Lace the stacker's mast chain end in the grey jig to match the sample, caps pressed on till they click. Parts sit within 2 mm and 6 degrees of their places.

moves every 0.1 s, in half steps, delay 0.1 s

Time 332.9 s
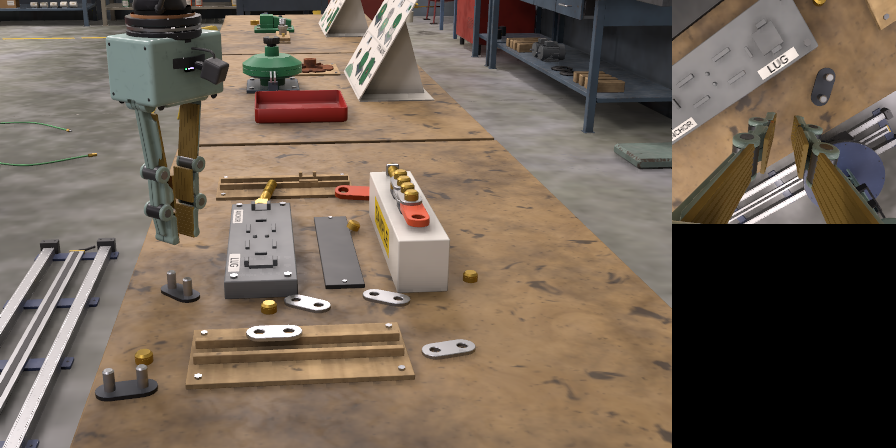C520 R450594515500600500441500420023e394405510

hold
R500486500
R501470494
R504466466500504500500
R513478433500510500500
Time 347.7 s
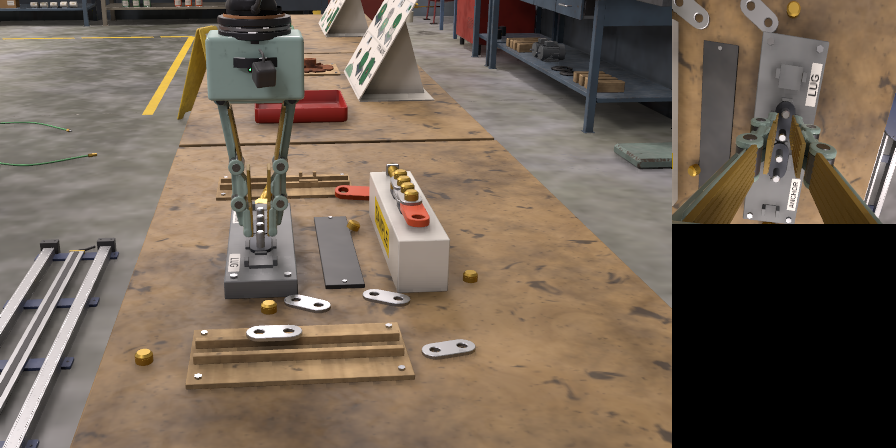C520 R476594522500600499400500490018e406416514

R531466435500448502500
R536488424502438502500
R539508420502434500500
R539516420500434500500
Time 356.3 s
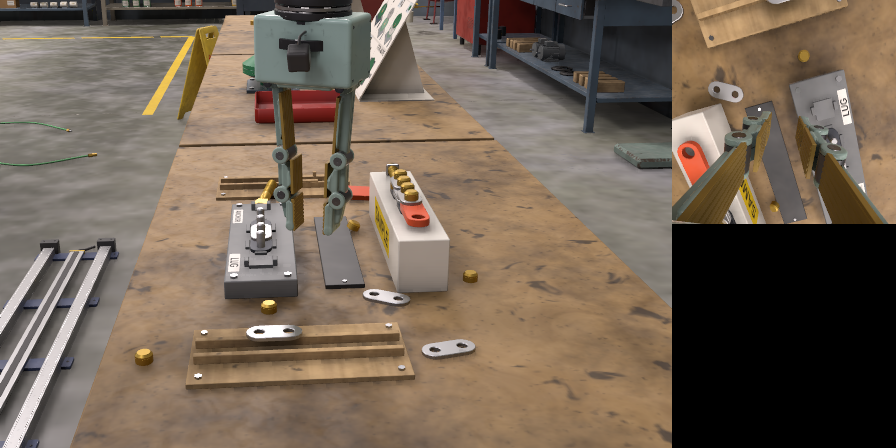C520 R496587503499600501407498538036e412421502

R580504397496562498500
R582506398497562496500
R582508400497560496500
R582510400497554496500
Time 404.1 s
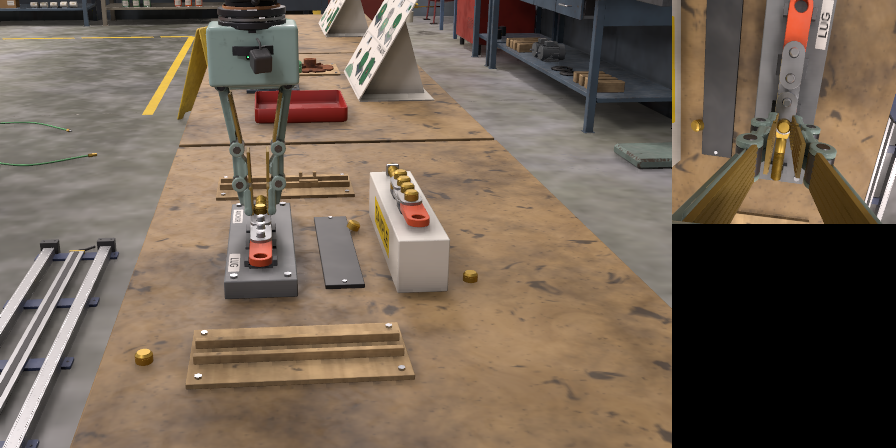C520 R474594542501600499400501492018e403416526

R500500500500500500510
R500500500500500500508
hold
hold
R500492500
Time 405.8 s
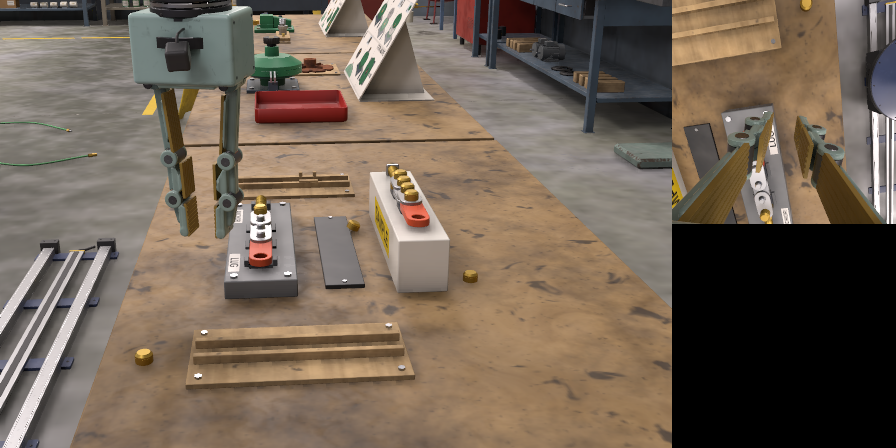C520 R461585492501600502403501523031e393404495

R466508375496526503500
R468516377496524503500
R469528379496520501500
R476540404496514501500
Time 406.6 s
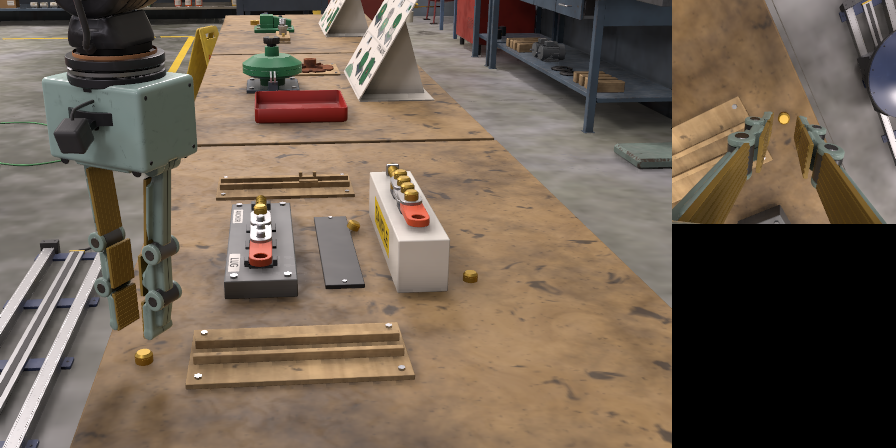C520 R451597453500600502412499548031e395409468

hold
hold
R500518500
R500534500
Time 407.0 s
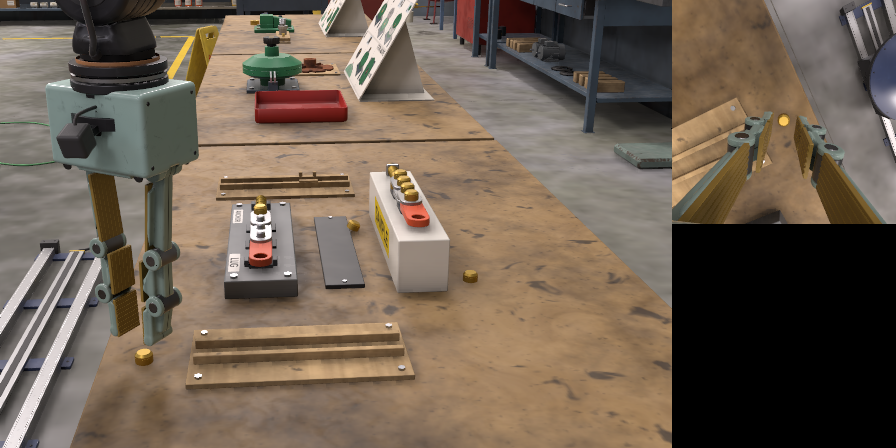C520 R451597453500600500412500548031e395410469

R502538500
R500528502
R500516500
hold
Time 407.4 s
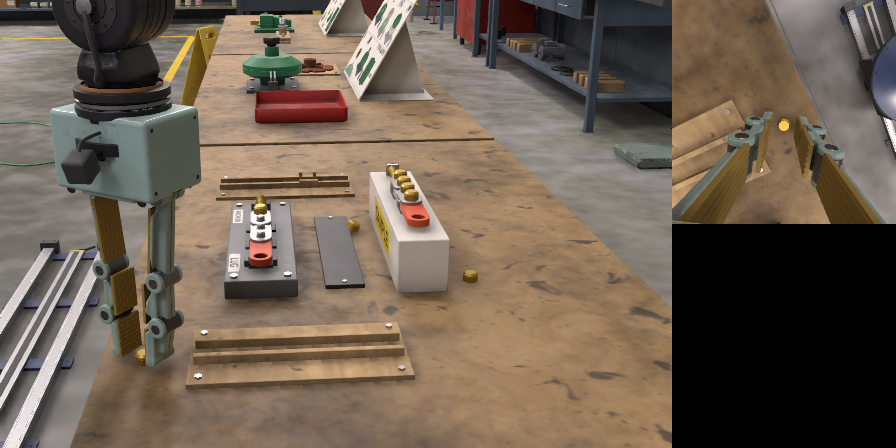C520 R451604453500600500412500548031e400414468

hold
R500500500500500500477
hold
hold
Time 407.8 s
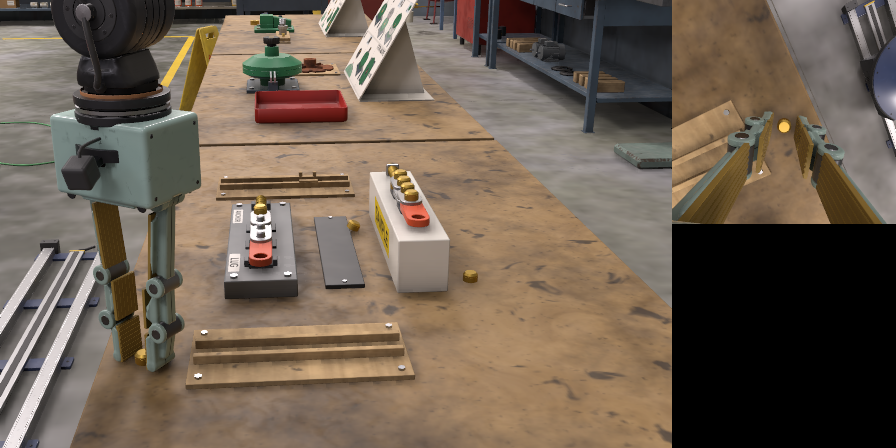C520 R451605453500600500412500548031e400415468

hold
hold
hold
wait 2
R500482500
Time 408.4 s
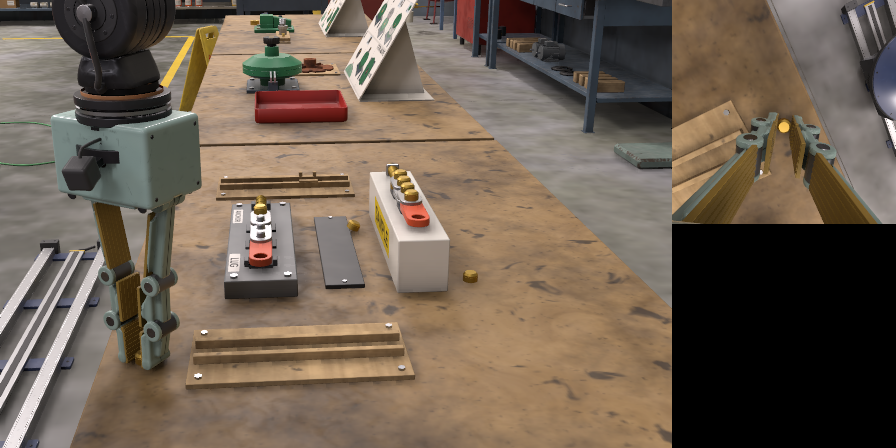C520 R451605453500600500412500548018e400415468

R499460504500498500500
R504432519500494500500
R513422540500490500500
R523434574500484502500
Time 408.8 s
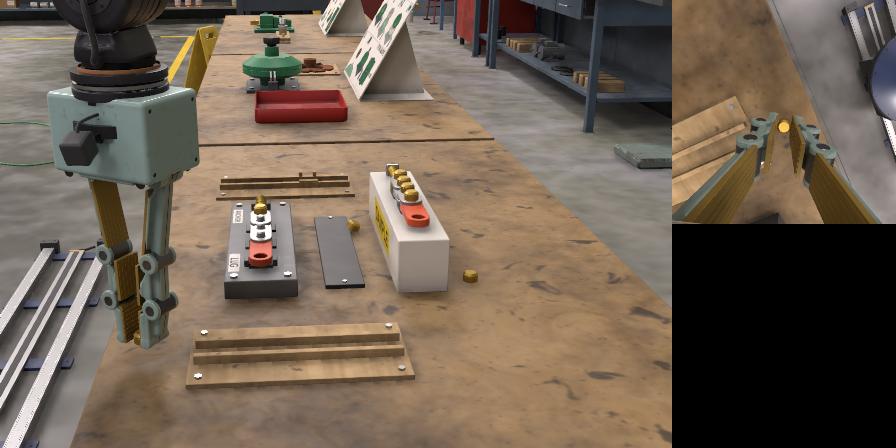C520 R451597454501600500411501546018e395409471

R531456603500480502500
R537476618502476502500
R537484622502476500500
R537490622504474499500
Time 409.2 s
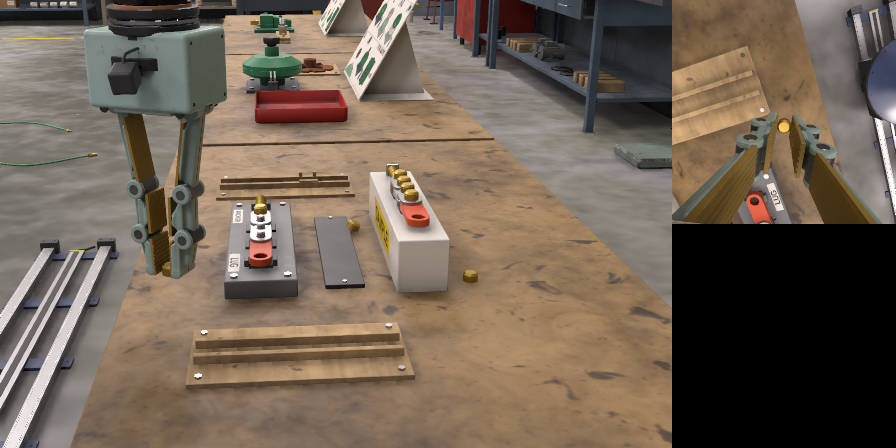C520 R457586473500600498406500534018e392404485

R536494624504472499500
R537494622504472501500
R536494624504474501500
R537494622504474499500
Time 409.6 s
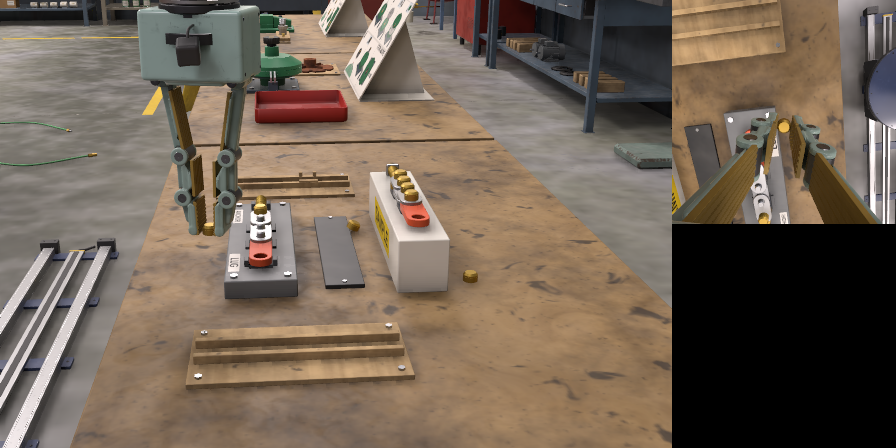C520 R464584499500600498401500515018e394405500

R537498622504476499500
R537506620506480499500
R534518609506482499500
R523534574504488499500
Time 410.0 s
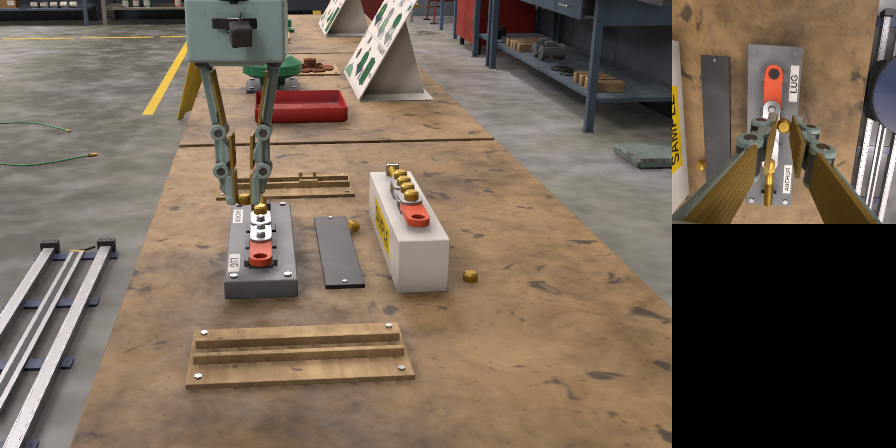C520 R472584524499600498400499498018e397408515

R510544534504492499500
R503532508
hold
hold
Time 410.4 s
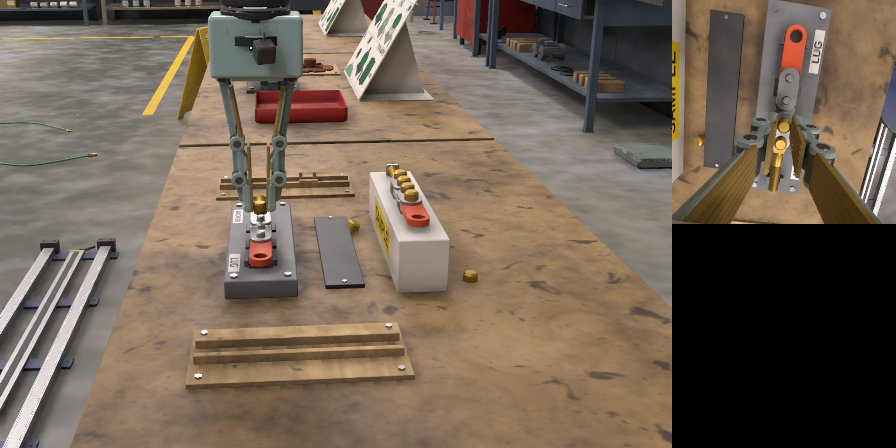C520 R475591534499600499400499491018e403414521

hold
R500502500
R500502500
R500504500
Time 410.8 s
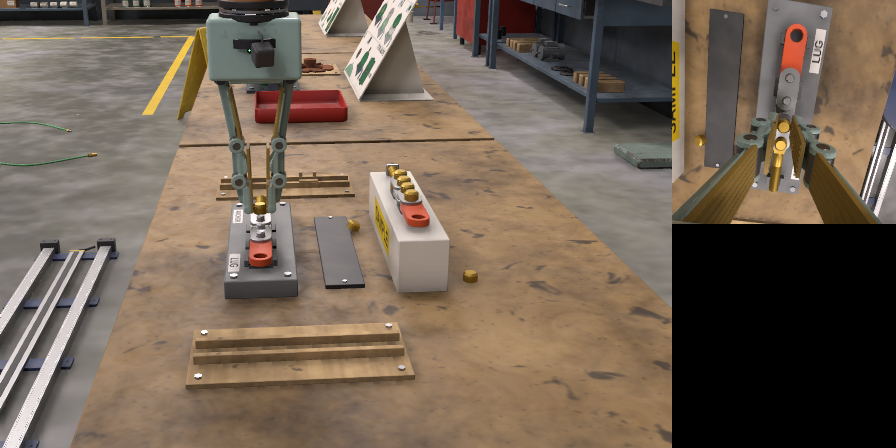C520 R475591534500600500400500492018e403414520

R500508500
R500512500
R500512500
R500512500
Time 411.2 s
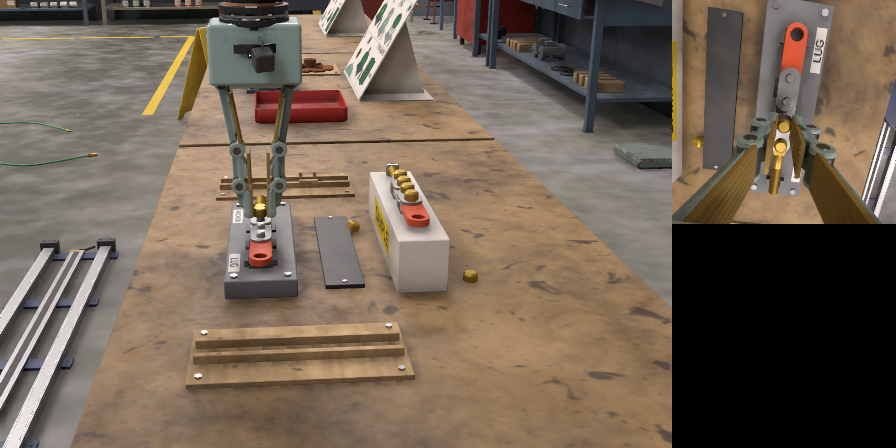C520 R475593534500600500400500492018e403415521

R500512500
R500512500
hold
R500504500
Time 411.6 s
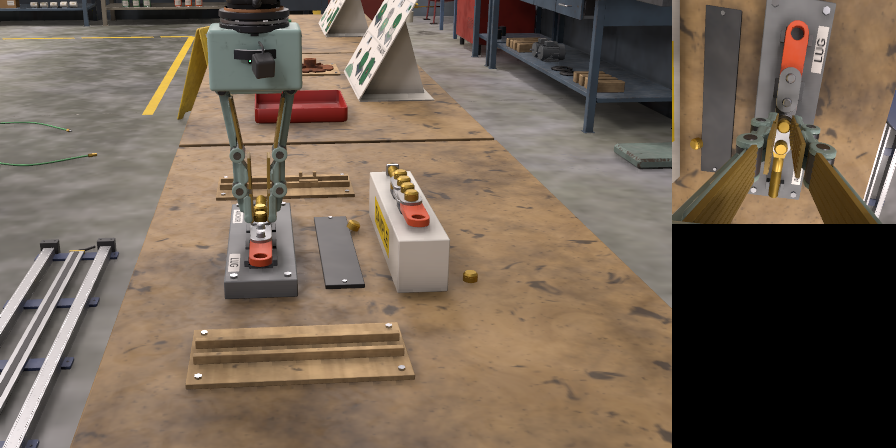C520 R475594534500600500400500492018e404416521

R500502500
hold
hold
R500502500500500500510
R500502500500500500508
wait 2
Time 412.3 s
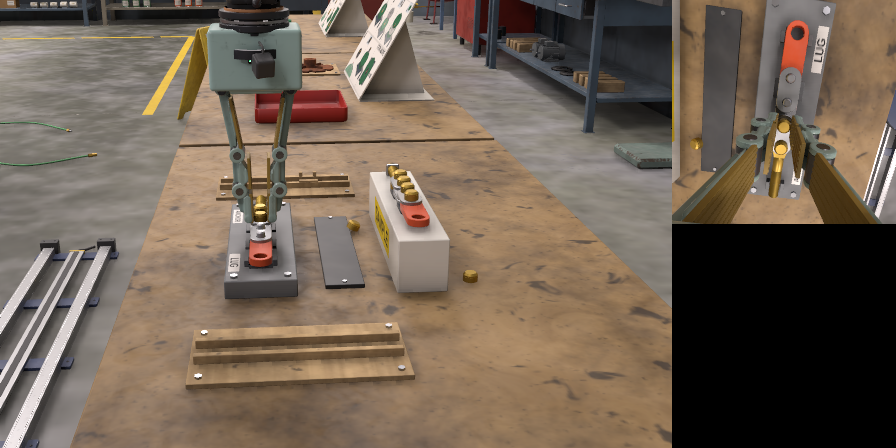C520 R475594534500600500400500492022e404416521

R500490500
R500474500
R513454496500494500505
R543440483500482500500
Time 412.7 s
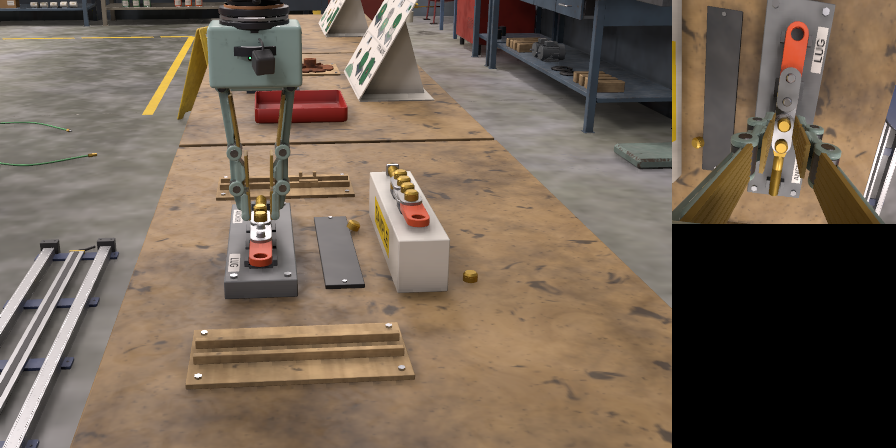C520 R475592534500600500400500492026e403414521

R574440471500470500500
R598454460500460500500
R613470456500454500500
R619478453500448500500
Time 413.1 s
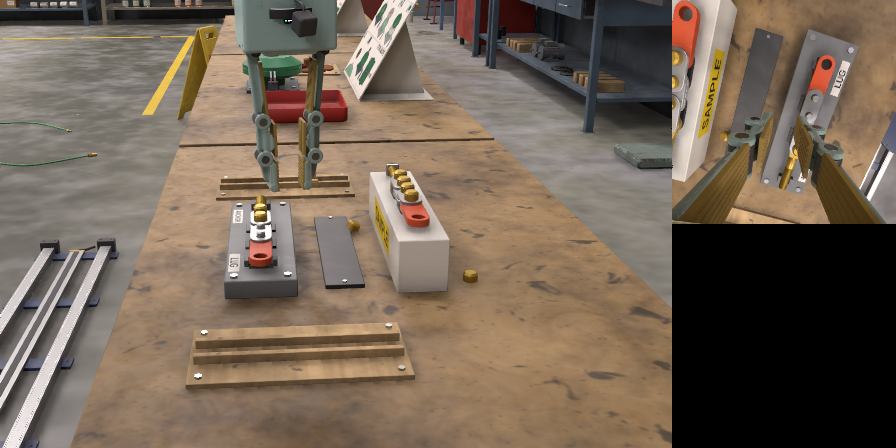C520 R488580528500600500404500472031e404414516

R619480453498442500500
R619482453498440498500
R621484453501440496500
R621488451501440496500
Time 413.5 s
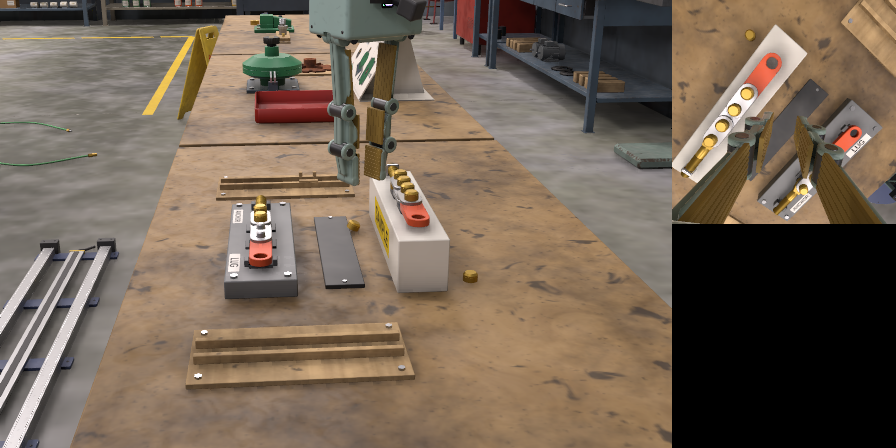C520 R513575519498600500423499436031e416426511

R619502453499440496500
R613530456499444494500
R591564465501450494500
R555596477501456494500
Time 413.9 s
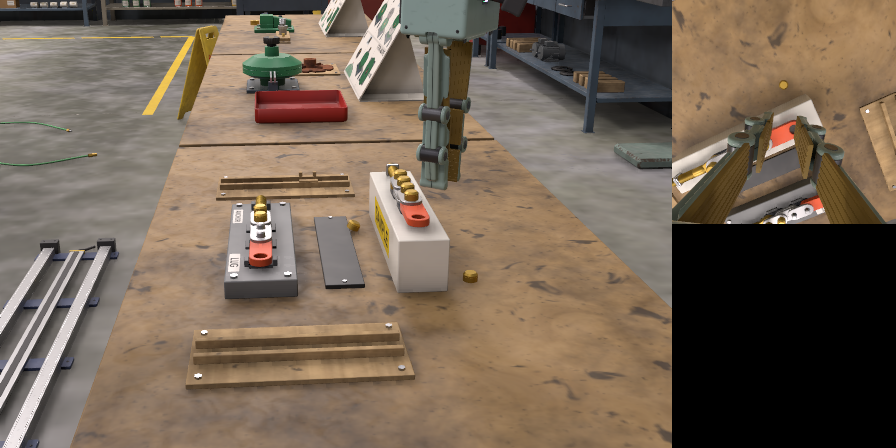C520 R537575509498600500456499410031e430445505

R526606489499466494500
R508586497499478494500
R504556501499488494500
R500526500
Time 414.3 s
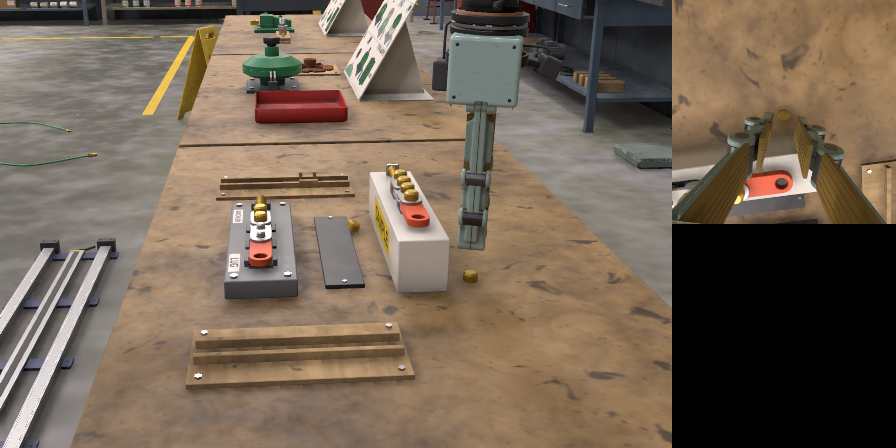C520 R545594506498600500480500402031e438461504

hold
hold
hold
R500520500
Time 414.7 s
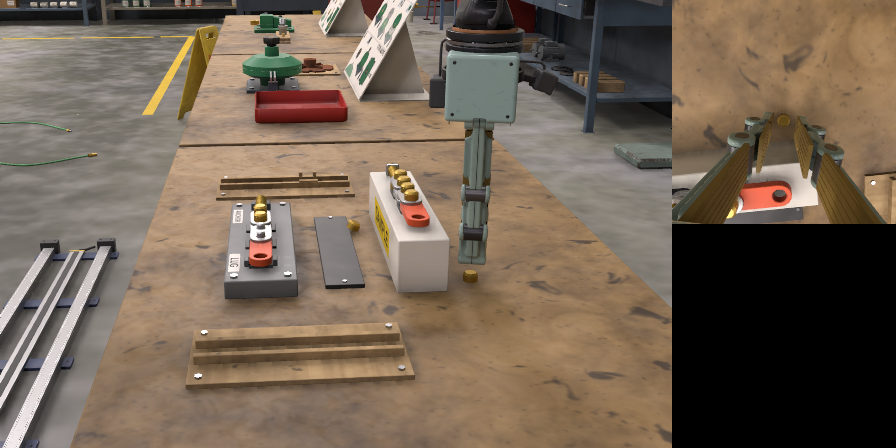C520 R545597506500600500482500402031e438461504

R498534500
R498540500
R500528500
R502514500
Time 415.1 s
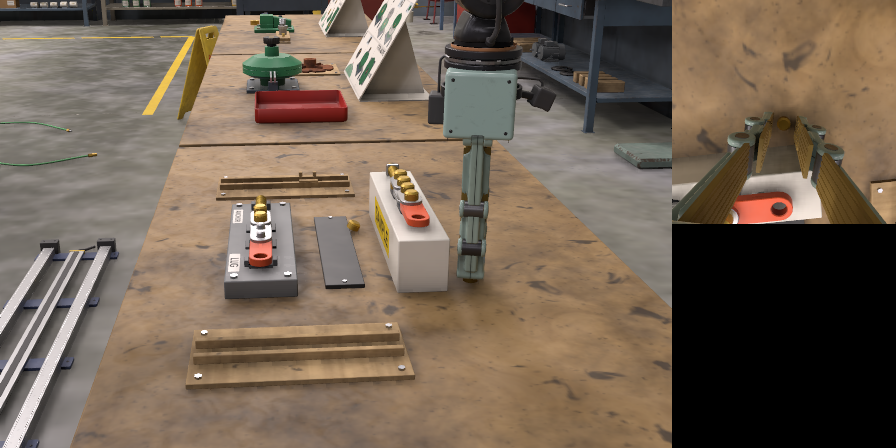C520 R544603506500600500482500402031e440463504

hold
hold
R500500500500498500477
hold
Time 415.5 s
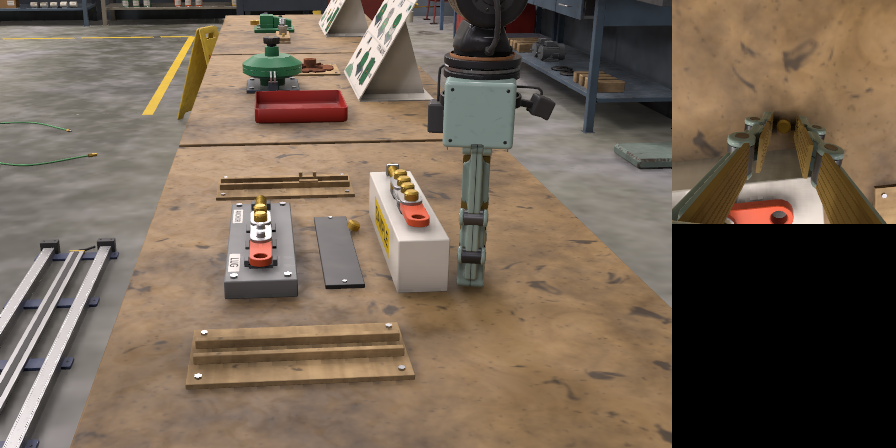C520 R544605506500600500482500402031e440464504

R500500500500500500500
hold
hold
hold
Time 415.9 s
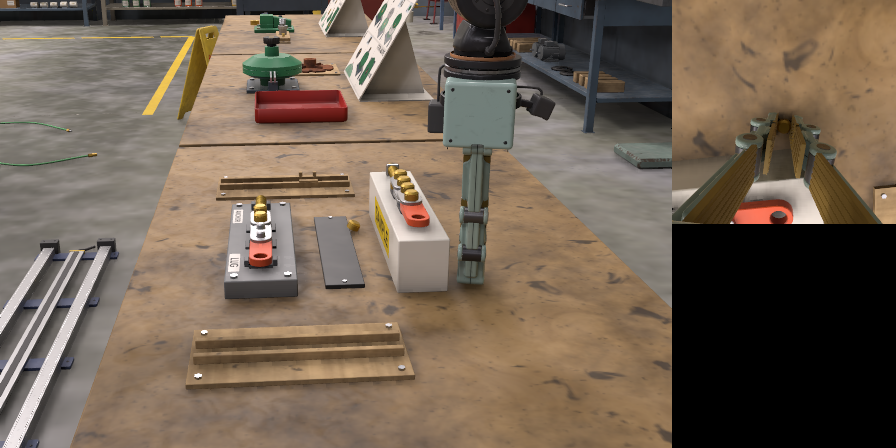C520 R544605506500600500483500402018e440464504

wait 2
R500482500
R500458500500504500500
R498424500500514500500
R496402501500524500500
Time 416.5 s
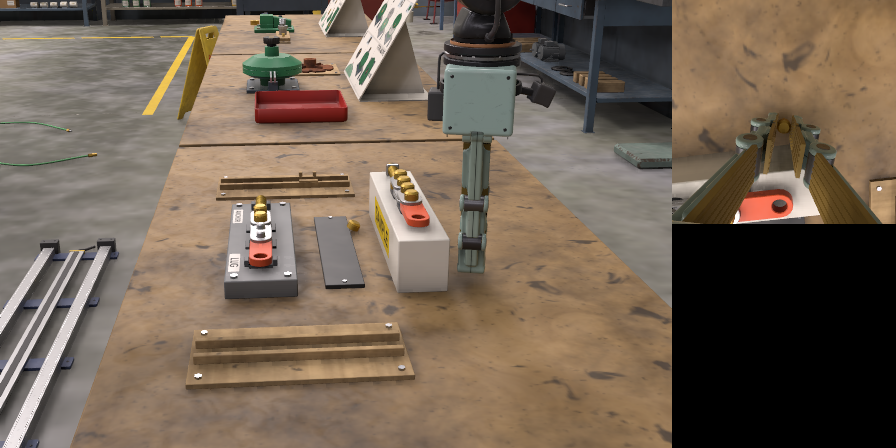C520 R544599506501600500480500402018e439462504

R477390507500534502500
R454392514500544502500
R421422522500552502500
R395456529499556504500
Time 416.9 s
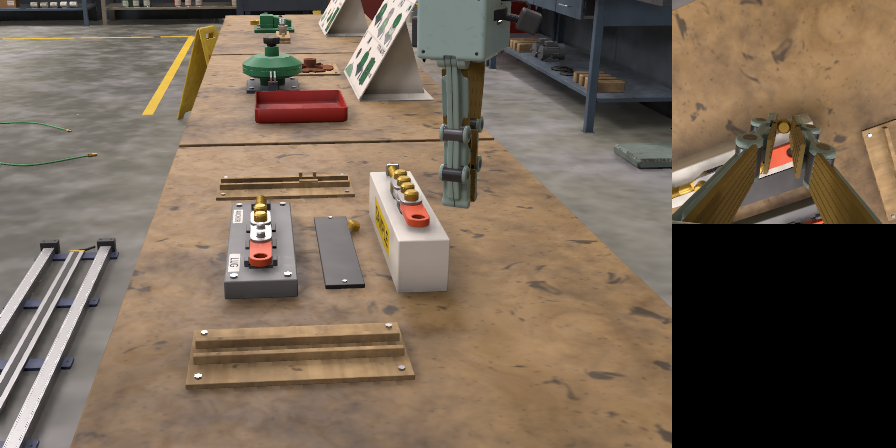C520 R538577508502600500454501411018e431446505

R383490533501558504500
R376508536501560506500
R376518536501560506500
R379522535501558506500
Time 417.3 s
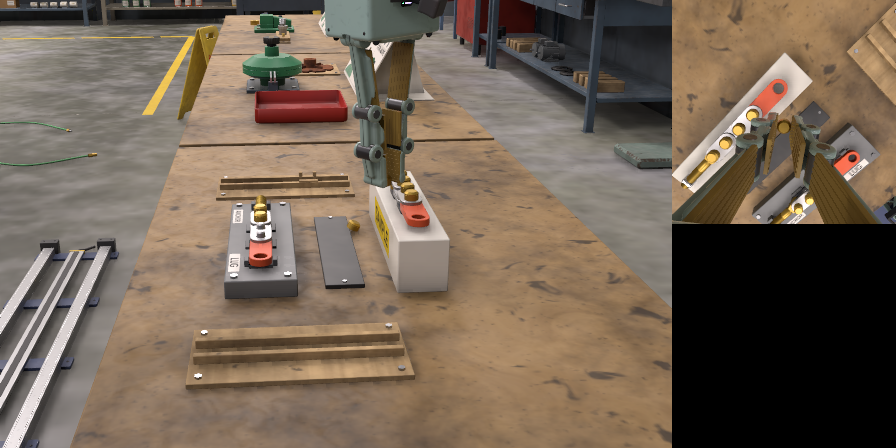C520 R513575515503600500421502439018e415426508

R379522533501556506500
R379526533501552504500
R383534533501546504500
R393542530501538506500
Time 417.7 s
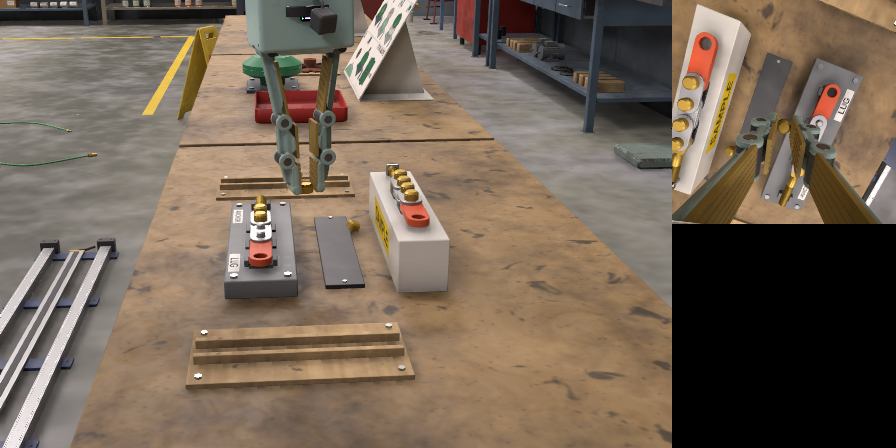C520 R488581522503600499403502474018e404414513

R431550519501526506500
R469550508501516506500
R494534503
R498514500502502502500
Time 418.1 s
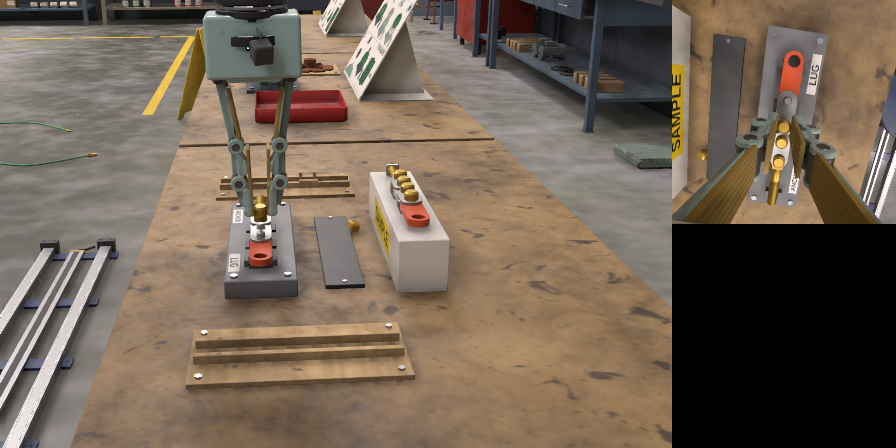C520 R476590526500600499400500492018e402412516

hold
hold
hold
R500502500
R502504500498500500500
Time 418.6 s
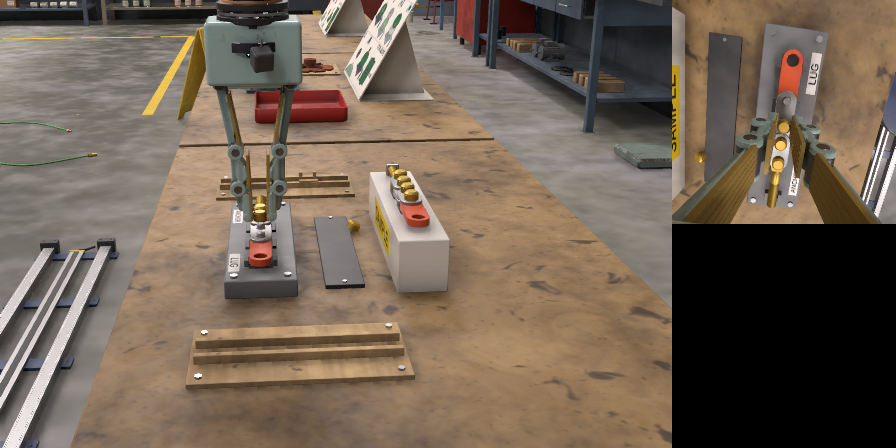C520 R476591526500600500400500492018e403413516

R502508500
R500510500
R500512500
R500512500
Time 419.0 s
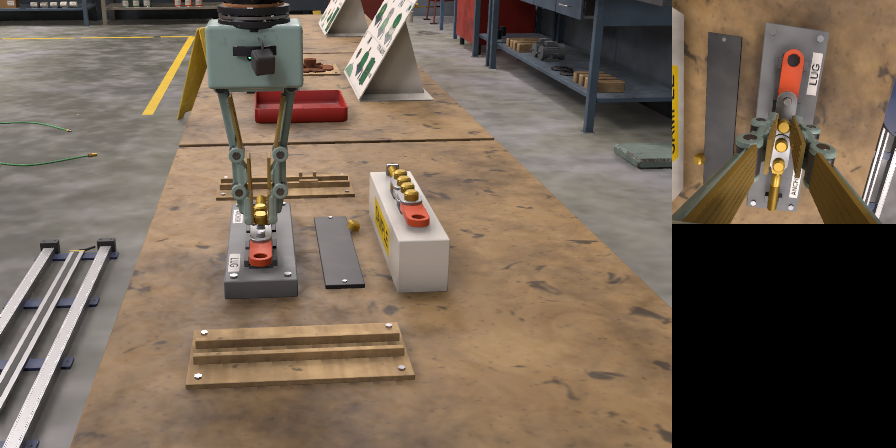C520 R476592526500600499400500492018e404414516

R500512500
R500512500
R500510500
R500504500
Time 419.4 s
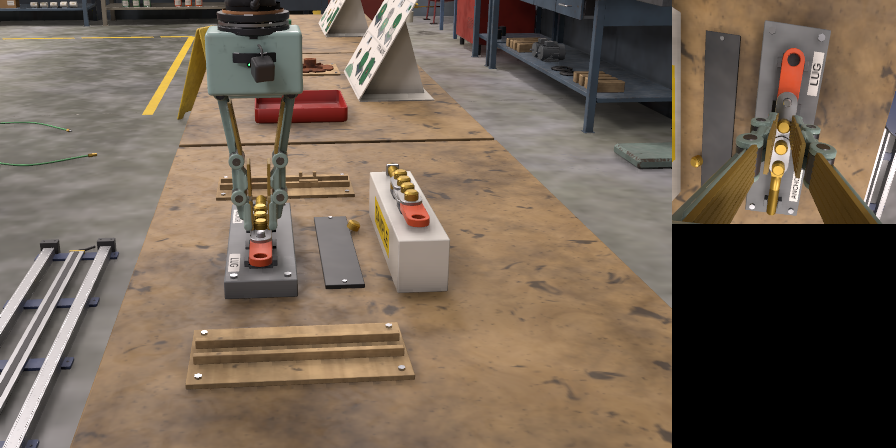C520 R476594526501600499400500492018e405415516

R500502500
hold
hold
R500502500500500500510
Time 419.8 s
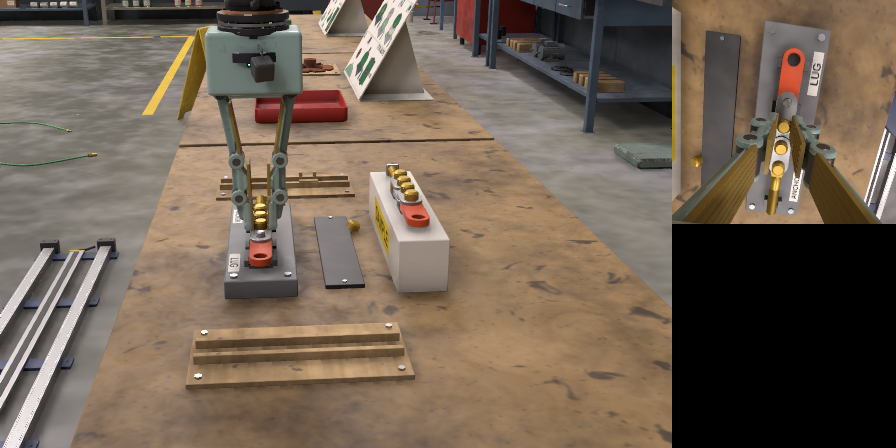C520 R476594526500600499400500492018e405415516

R500502500500500500508
hold
hold
R500492500
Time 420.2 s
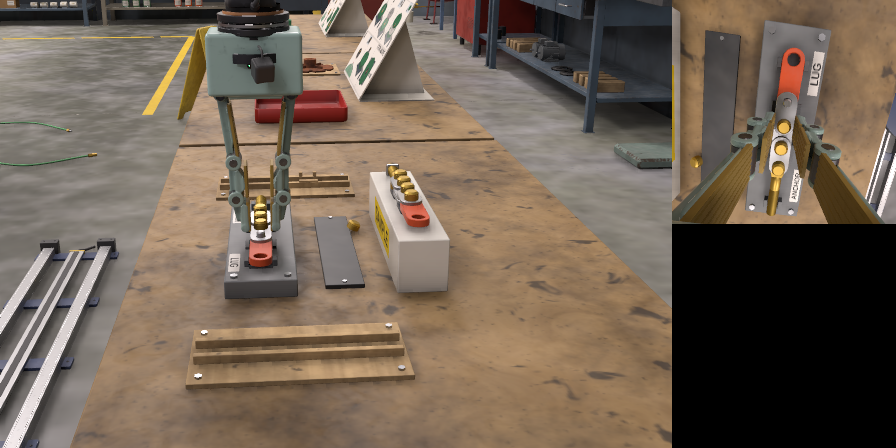C520 R476594526500600499400500492026e405415516

R500474500500498500500
R509460507500486502505
R529458526501464506500
R547472540501444510500
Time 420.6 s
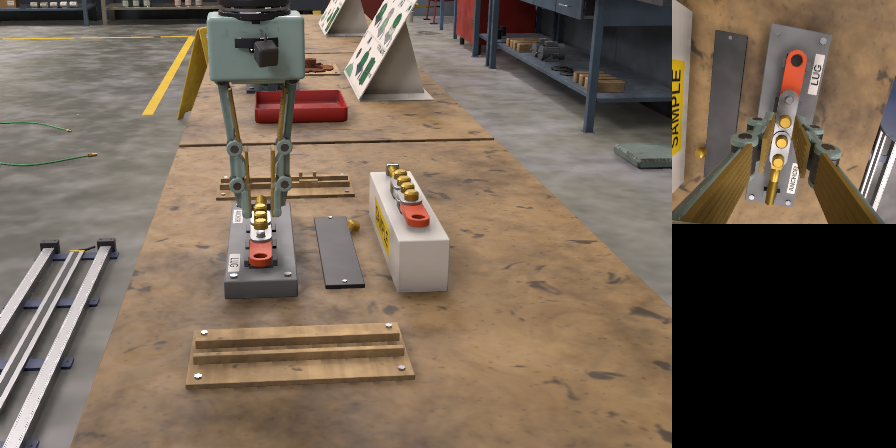C520 R477588527500600499401500485030e403413516

R551488543500436512500
R549498541502434512500
R547504538506434513500
R545508538508434513500
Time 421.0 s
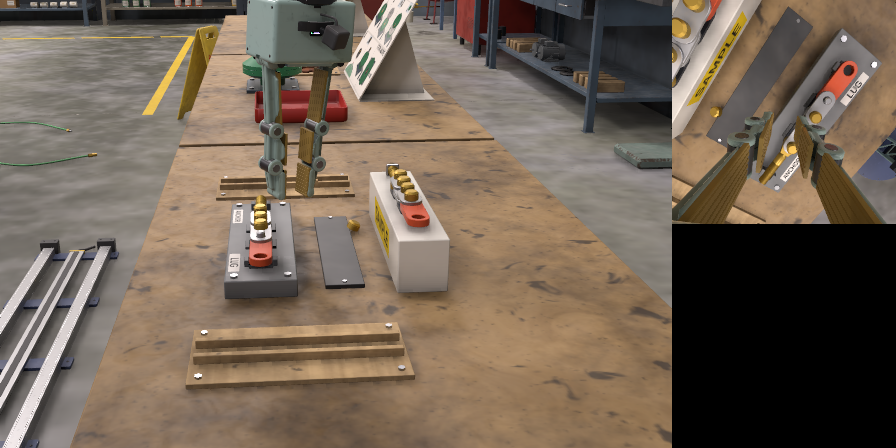C520 R487585535491600498419492442031e408419521

R543510538509434511500
R543512538509434511500
R543510538511434509500
R547516538513434512500
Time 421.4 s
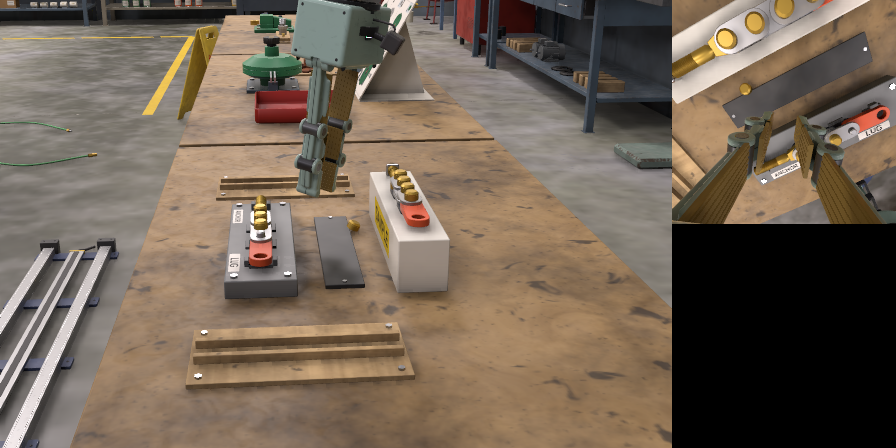C520 R496587543483598498456490411031e417431526

R549520541515436512500
R545532538515442510500
R529542526511456507500
R514540514508474503500
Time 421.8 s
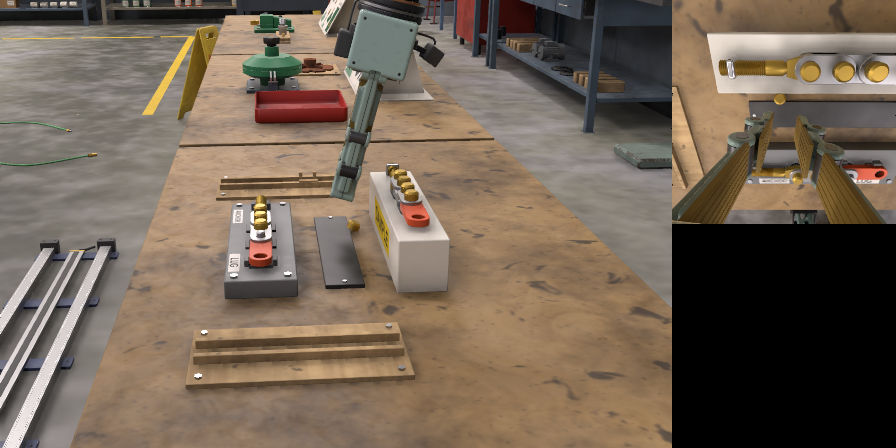C520 R505591551475597497499497400031e427446531

R507526505504488501500
hold
hold
hold
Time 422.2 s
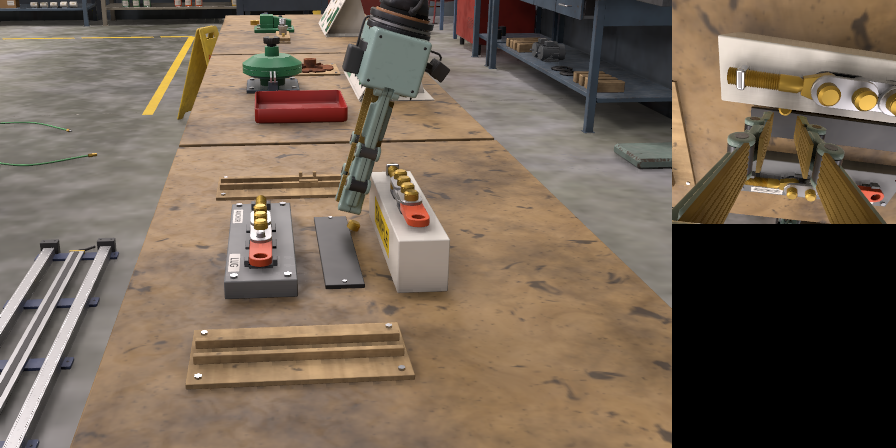C520 R507596552474596497508499400031e431453532

R498516500
R498534502502502500500
R500540502
R502528500
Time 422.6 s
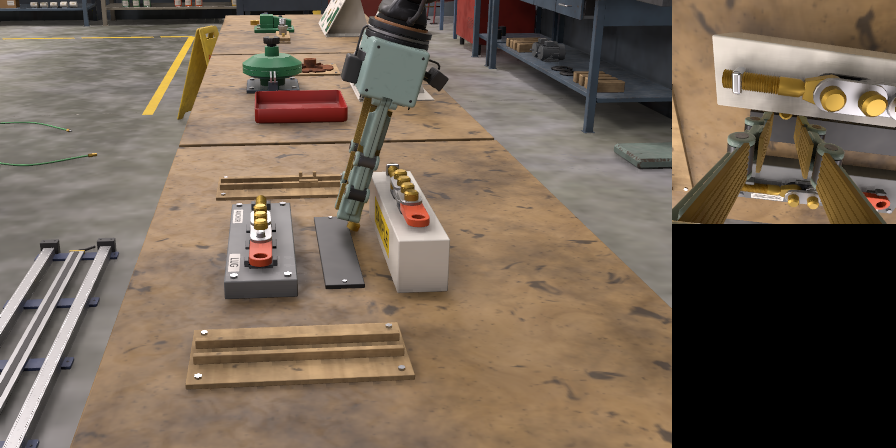C520 R507600552474596498507500400031e432454532

R500514498500500498500
R500508498
hold
hold
